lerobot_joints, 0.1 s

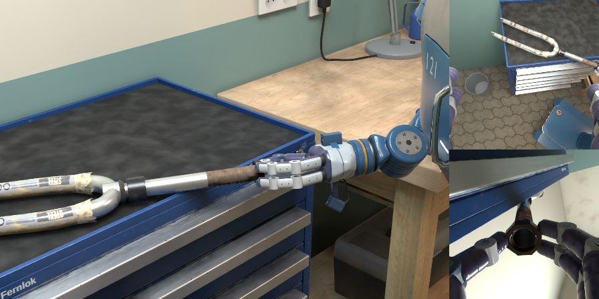R joints 115 133 141 72 -30 55, 366 -240 988, 97 23 -3, -22 95 23, 27, tips 0 -24 144, 12 22 146, -12 20 146. L joints 172 15 79 24 -72 26, 571 194 1417, 35 -58 -74, -83 -56 4, 126, tips 0 75 145, 12 -74 147, -12 -74 147. Torso joints 791. Camera 400 717 1474, 2 -91 -42, -100 -2 -2
{"right_j1.pos": 115.3, "right_j2.pos": 133.3, "right_j3.pos": 141.1, "right_j4.pos": 72.2, "right_j5.pos": -30.3, "right_j6.pos": 54.7, "right_grip.pos": 22, "right_thumb_x.pos": 0.0, "right_thumb_y.pos": -23.9, "right_thumb_z.pos": 144.3, "right_index_x.pos": 11.5, "right_index_y.pos": 21.6, "right_index_z.pos": 146.2, "right_middle_x.pos": -11.5, "right_middle_y.pos": 19.7, "right_middle_z.pos": 145.7, "left_j1.pos": 171.8, "left_j2.pos": 14.6, "left_j3.pos": 79.2, "left_j4.pos": 24.0, "left_j5.pos": -72.2, "left_j6.pos": 26.2, "left_grip.pos": 100, "left_thumb_x.pos": 0.0, "left_thumb_y.pos": 75.1, "left_thumb_z.pos": 145.4, "left_index_x.pos": 11.5, "left_index_y.pos": -74.1, "left_index_z.pos": 146.5, "left_middle_x.pos": -11.5, "left_middle_y.pos": -74.1, "left_middle_z.pos": 146.5, "t1.pos": 790.7}

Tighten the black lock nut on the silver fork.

{"right_j1.pos": 115.0, "right_j2.pos": 132.7, "right_j3.pos": 141.1, "right_j4.pos": 72.2, "right_j5.pos": -30.7, "right_j6.pos": 56.4, "right_grip.pos": 10, "right_thumb_x.pos": 0.0, "right_thumb_y.pos": 5.6, "right_thumb_z.pos": 130.6, "right_index_x.pos": 11.5, "right_index_y.pos": -3.5, "right_index_z.pos": 136.2, "right_middle_x.pos": -11.5, "right_middle_y.pos": -4.0, "right_middle_z.pos": 135.7, "left_j1.pos": 171.8, "left_j2.pos": 14.7, "left_j3.pos": 79.2, "left_j4.pos": 24.0, "left_j5.pos": -72.2, "left_j6.pos": 26.2, "left_grip.pos": 100, "left_thumb_x.pos": 0.0, "left_thumb_y.pos": 75.1, "left_thumb_z.pos": 145.4, "left_index_x.pos": 11.5, "left_index_y.pos": -74.1, "left_index_z.pos": 146.5, "left_middle_x.pos": -11.5, "left_middle_y.pos": -74.1, "left_middle_z.pos": 146.5, "t1.pos": 790.8}
